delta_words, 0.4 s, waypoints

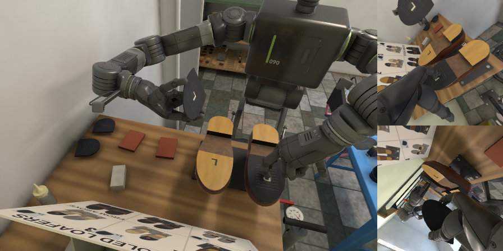R 18 313 413, 86 -47 -20, 45 88 -11, 82, tips 16 1 125, 23 98 126, 6 98 125, -10 42 56, -22 42 51. L 256 412 281, 23 97 -11, 95 -24 -19, 96, tips 15 12 123, 24 -106 124, 6 -104 126, -10 -41 66, -21 -39 60. Base. Camera 578, 3 70 71, 100 -4 0

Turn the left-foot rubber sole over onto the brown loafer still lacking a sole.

R up 2 near 2 tipright 2 close 15t499507500i500500500m500493500r500500500l500500500 L right 2 down 12 tipright 3t500500500i500500500m500489499r500500500l500500500 B500500500
